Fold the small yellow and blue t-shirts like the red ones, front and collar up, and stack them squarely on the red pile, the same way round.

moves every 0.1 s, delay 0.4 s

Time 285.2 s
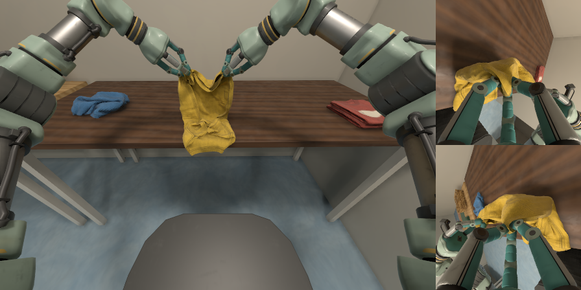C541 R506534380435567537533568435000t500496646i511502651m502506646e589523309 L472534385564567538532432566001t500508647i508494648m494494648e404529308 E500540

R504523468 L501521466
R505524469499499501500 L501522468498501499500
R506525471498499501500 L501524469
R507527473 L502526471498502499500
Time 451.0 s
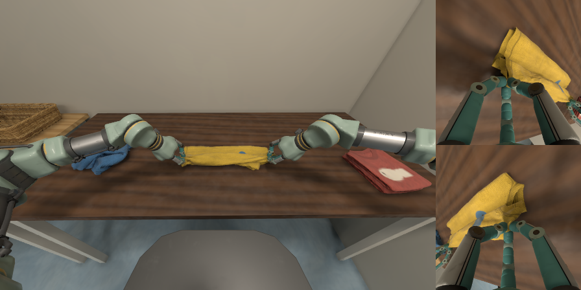C541 R556611357463584539539552425001t500491645i508505647m494504645e627548286 L462611357536585539540448575002t500505647i508493647m494492645e382564296 E500540

R500507480495499500500 L500507481495501500500
R500509481495499500500 L500509482495501500500
R500510485495499500500 L499510484495501500500
R499509488496499500500 L500509487496501500500
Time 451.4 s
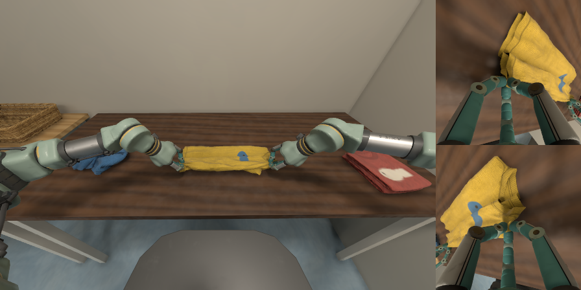C541 R556613350463586534541548422001t500491645i508505647m494504645e629548283 L462613350537586534541452577002t500505647i508493647m494492645e379563294 E500540

R499507491497500500500 L500507491497500500500
R499505493498500500500 L500505494498500500500
R500503496 L500503496
hold
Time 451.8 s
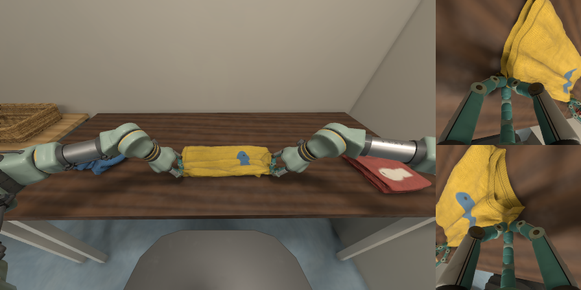C541 R556616344463588529541544420001t500491645i508505647m494504645e630550282 L462616344537588529542456580002t500505647i508493647m494492645e378564293 E500540

hold
hold
hold
hold
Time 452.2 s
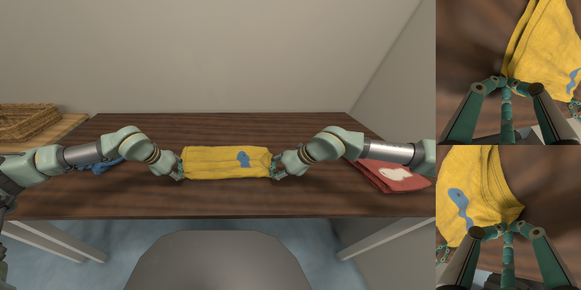C541 R556618343463589527541542419001t500491645i508505647m494504645e630550282 L462618343537589527542458580002t500506647i508493647m494492645e378565293 E500540

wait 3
R500493501 L499493500
R500486502 L499486502
R500477506 L500477506
R499471509 L500471509
R499467513e493483507 L500466513
R499464516 L500464516
R500464519501500500500 L500464519501500500500
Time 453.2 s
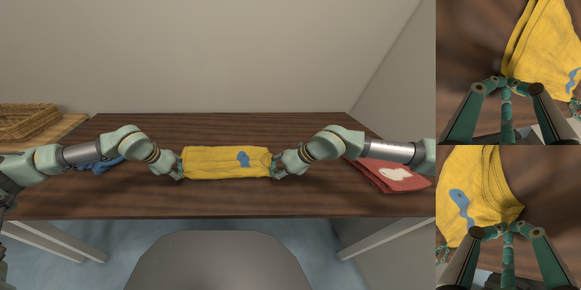C541 R556617343463589527541542419001t500491645i508505647m494504645e630550282 L462617343537589527542458580002t500505647i508493647m494492645e378564293 E500540

R500464521502500500500 L500465521502500500500
R500466523 L500466523
R500467525503501500500 L500468525502499500500
R499470528504501500500 L500470528504499500500
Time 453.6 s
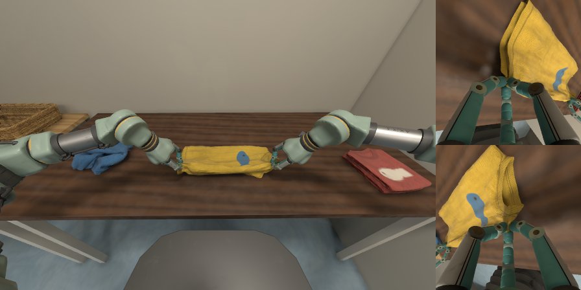C541 R556605348463589527541542419001t500491645i508505647m494504645e628543284 L462605348537589527542458580002t500505647i508493647m494492645e381557296 E500540

R500472529505501500500 L500472530505499500500
R499474531505501500500 L500474531506499500500
R500477532506501500500 L500476532506499500500
R500481534506501500500 L500480534507499500500
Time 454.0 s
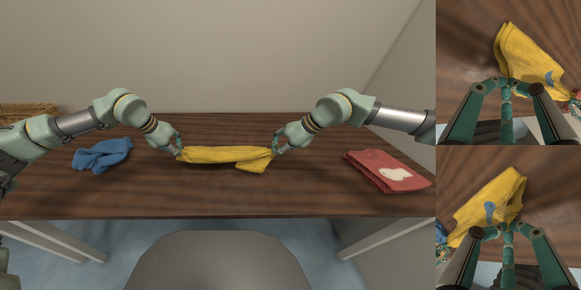C541 R556595355463588529541544420001t500491645i508505647m494504645e626540286 L462595356537588529542457580002t500505647i508493647m494492645e383553298 E500540

R500484536507501500500 L499484536507499500500
R500489537507502500500 L499490537507498499500
R499494538508502500500 L499494538508498499500
R499497538508502500500e481503519 L500497538508498500500
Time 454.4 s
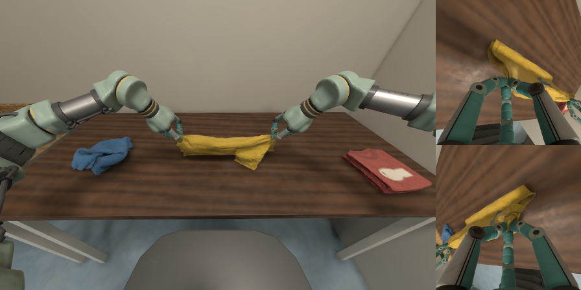C541 R556585368463586535540549423001t500491645i508505647m494504645e620536291 L462585368536586535541451577002t500505647i508493647m494492645e389548303 E500540

R500498539509502500500 L500498538508498500500
R500502538509502500500 L500502538509498500500
R500507536510502500500 L500506536510498500500
R500511530509502500500 L500512531509499500500
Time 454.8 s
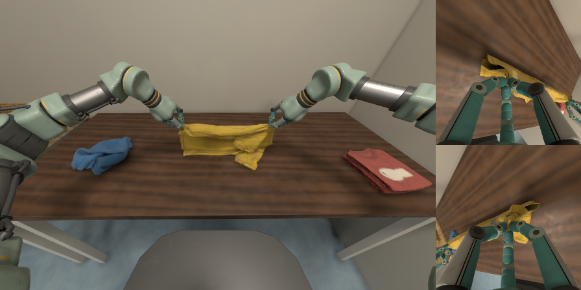C541 R556582381464583543539555426001t500491645i508505647m494504645e615536297 L462582382536583543539445574002t500505647i508493647m494492645e394548306 E500540

R500514524508501500500 L500515524508499500500
R500514516506501500500 L499514516506499499500
R499511510505501500500 L500511509505499499500
L500505504
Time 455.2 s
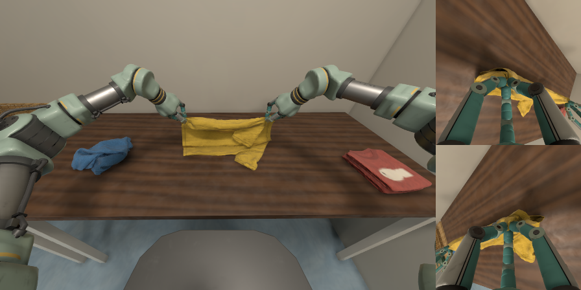C541 R556584395465578552537562431001t500491645i508505647m494504645e609540302 L462583395535578551538438569002t500505647i508493647m494492645e399551310 E500540

R500501501 L500502501
hold
hold
hold
